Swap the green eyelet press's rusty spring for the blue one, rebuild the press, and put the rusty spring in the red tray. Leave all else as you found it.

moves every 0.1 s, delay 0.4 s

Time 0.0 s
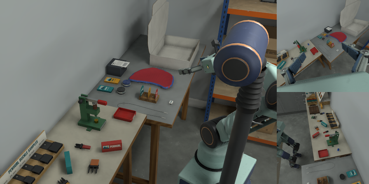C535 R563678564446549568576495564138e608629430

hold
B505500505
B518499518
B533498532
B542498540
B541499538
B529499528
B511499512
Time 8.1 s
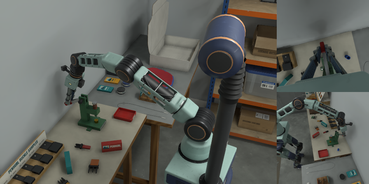C535 R409745589469594511534500594018e492658522

hold
hold
R500498500
R501491500
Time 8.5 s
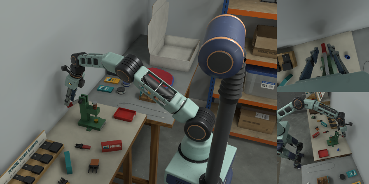C535 R410745589469595511534500594046e492658522

R502482500
R504472498501500501500
R509465496501500503500
R520464493502500506500
R530466490503500509500
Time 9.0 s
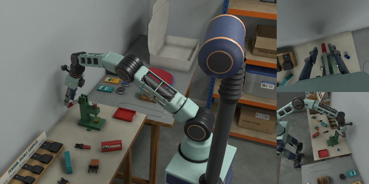C535 R410744589469595511534500594046e493658521

R537471486504500511500
R540477485504500512500
R543490485504500512500
R543502484503500512500
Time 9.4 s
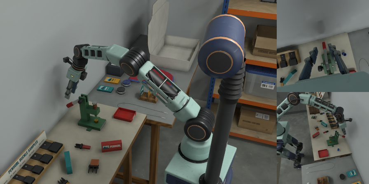C535 R414730587464593513534500594046e499646517

R535512486503500509500
R526518491502500507500
R521520492502499506500
R519521494502499506500
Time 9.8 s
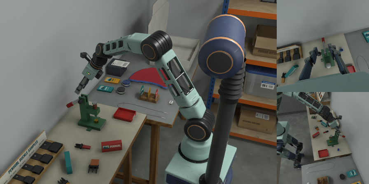C535 R433721580446582520534500594046e526622509

R515522494501500505500e514503520
R510525495501500503500e502505515
R505522498e492506508
R501517499
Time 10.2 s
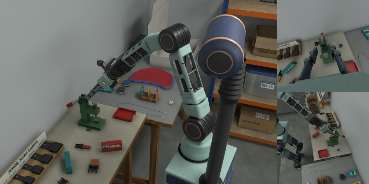C535 R444727576438575523534500594046e535619513

R500509500
hold
hold
hold
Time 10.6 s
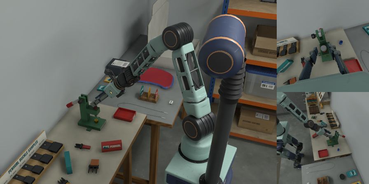C535 R449737575434571524535500594046e537621519

R500500501500500500460
R501501502500500500460
R501501502500500500460
R500501501500500500460
hold
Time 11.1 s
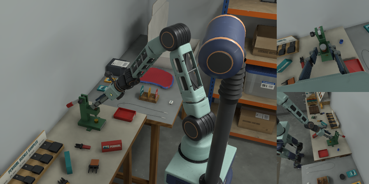C535 R449739575434571524534500594046e536622519

R500499499
R500490500
R500479500
R500467500500500501500
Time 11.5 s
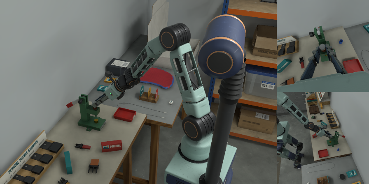C535 R449739575434571524534500594025e536622520

R499460500
R499456501
R498455501501499500500
R492459500507493497500
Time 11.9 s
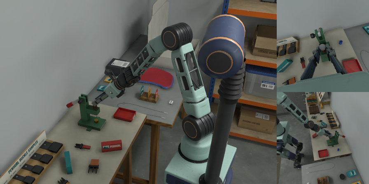C535 R449735575434571524534500594024e538621518

R482467500514485494500
R473476500520478492500
R469486499524473491500
R468494497527470490500
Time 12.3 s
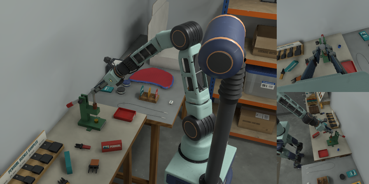C535 R448717575433571524534500594024e545616508

R469500495528469490500
R472509493527470491500
R477517491526470491500
R482526489526470490500
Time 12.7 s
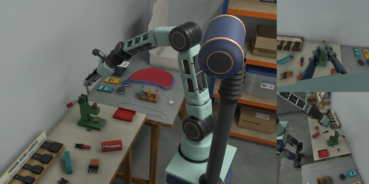C535 R437706575435572523497466594024e540617507

R485532488527470490500
R488535486526469490500
R492536487526469490500
R495536488526469491500
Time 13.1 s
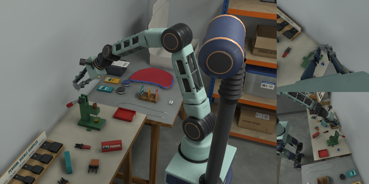C535 R426711572435573523452438562024e534620512

R496537487525469491500
R497538487525469490500
R497538488526469490500
R498538488525470490500
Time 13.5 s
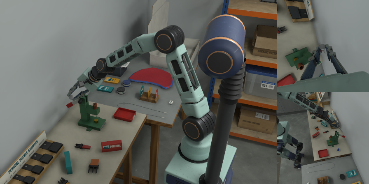C535 R421725567436574523427433514024e530624517

R499539487526469490500
R499538488526470490500
R500540488525471490500
R500539490519477492500
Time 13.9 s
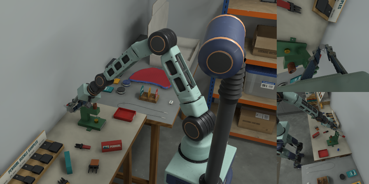C535 R419741562437574522426450455024e523629523

R500538493513484495500
R500529497507492498500
R500520499503497499500e485512496
R500508500
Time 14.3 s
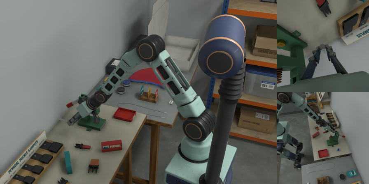C535 R419761556439576522456490411024e509638521

R501503500
hold
hold
R500500500500500500522
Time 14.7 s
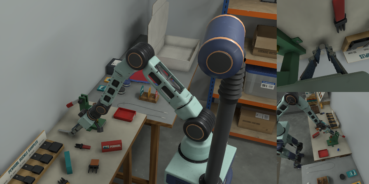C535 R418771555439576522466500406024e503644520

hold
hold
hold
hold
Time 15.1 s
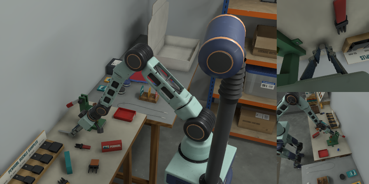C535 R419772555439576522466500406024e502644520

hold
R500498500
R503491499
R506482499
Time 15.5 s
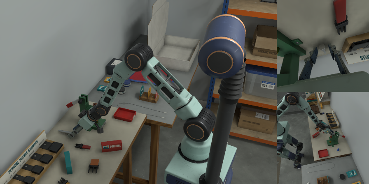C535 R419772555439576522466500406046e502644520

R509470499500500499500
R511461500499500498500
R511454503499500498500
R511450506499500497500
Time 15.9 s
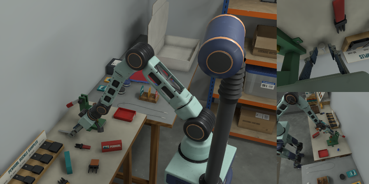C535 R419769555439576522466500406046e503643519

R511449508499500496500
R512449509499500497500
R514450511498500497500
R517452514498500497500
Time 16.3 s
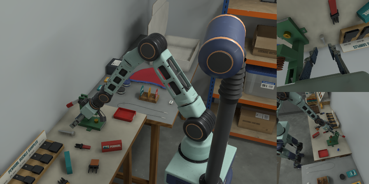C535 R424752555441577522466500406046e515632518

R522456517498499497500
R527463520499499496500
R532485523498500496500
R533507524498500496500
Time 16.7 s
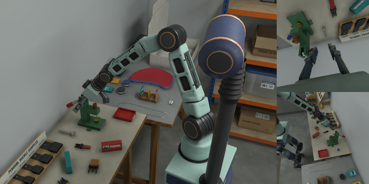C535 R430730559445581521465500406046e533623519

R529529522498500496500
R520542516498500496500
R507546511
R497539508500500499500
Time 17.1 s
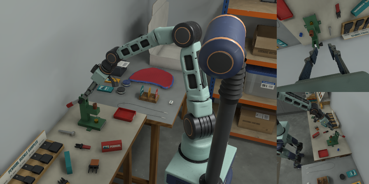C535 R445720569450585518466500406046e548619521

R493529505
R493518504
R496508502
hold
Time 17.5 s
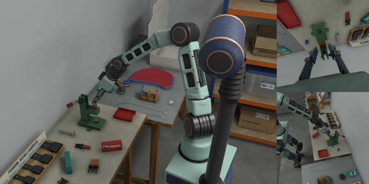C535 R449736574453587516466499406046e546623528

R500500500
R500500500
hold
hold
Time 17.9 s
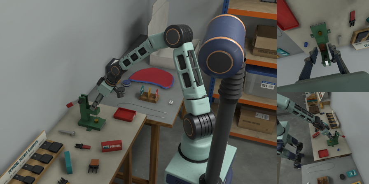C535 R447743576453587517466500406046e541627533

R500500501500500500460
R500500501500500500460
R500500501500500500460
R500500500500500500463
hold
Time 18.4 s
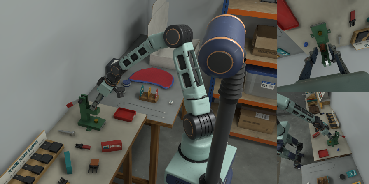C535 R447743576453587517466500406046e541627533

R500499500
R500492500
R502484500
R511485497500502500500
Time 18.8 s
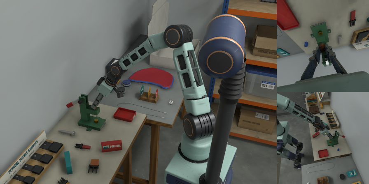C535 R447743576453587517466500406021e541627533

R522492493500504500500
R532507490500507500500
R537521489500508499500
R534533491500508499500
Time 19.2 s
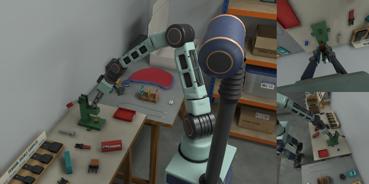C535 R449738576454587517465500406021e543625530

R529538493499508499500
R523543495499508499500
R518544497500508500500
R511540498
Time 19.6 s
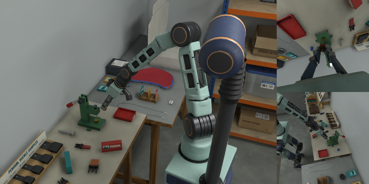C535 R462743572455587522456500410021e546621525

R506533499500503499500
R502524500
R500516500
R500508500
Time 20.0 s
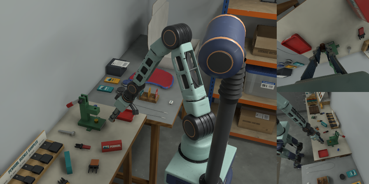C535 R471763570458587526446499416021e535626527

hold
hold
R500500500500500500525
hold
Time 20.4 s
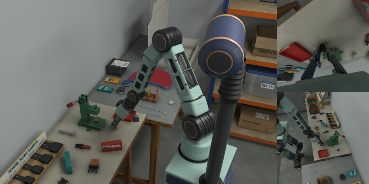C535 R471771570459587527445500417021e529630530

hold
hold
hold
hold
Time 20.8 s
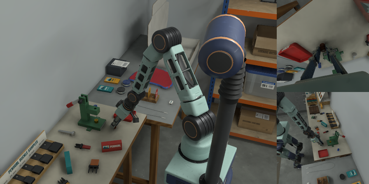C535 R471771570459587527445500417028e529630530

R500499500
R500490500
R500479501
R501467504
R500459509
R495459522501500501500
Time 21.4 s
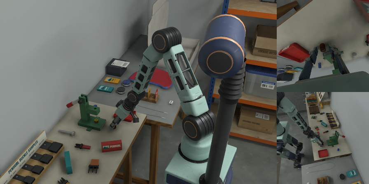C535 R471771570459587527445500417046e529630530

R488466534501501501500
R479482542
R471497543500501501500
R466511541
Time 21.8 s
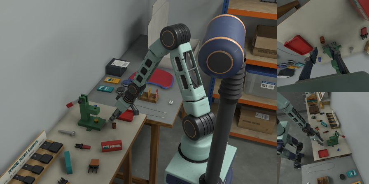C535 R472758572459587527445500417046e538624525

R466519536501501501500
R469522530
R472522525501501501500
R479518519
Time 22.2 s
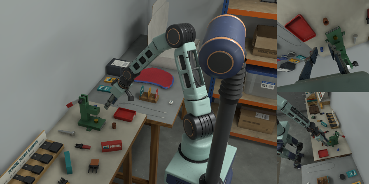C535 R462750590459587528443500418046e538629535

R486513512
R493507505
hold
R500501499
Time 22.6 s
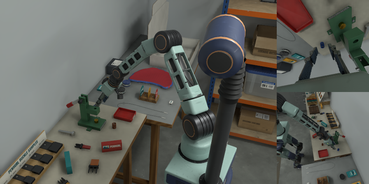C535 R450758602459586529443500418046e530638542

hold
hold
hold
R497506503
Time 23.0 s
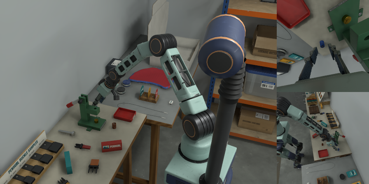C535 R446761605458586529443500418046e527643545

R494513506
R493518507
R493518507
R494516507
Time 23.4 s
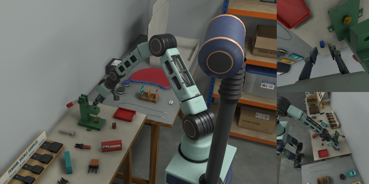C535 R446762605458586529443500418046e527643545

R495513506
R497507503
hold
hold
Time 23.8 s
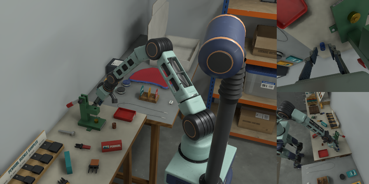C535 R443769608458586529443500418046e523649548

R500500500
R500500500500500500460
R500500500500500500460
R500500500500500500460
R500500500500500500463
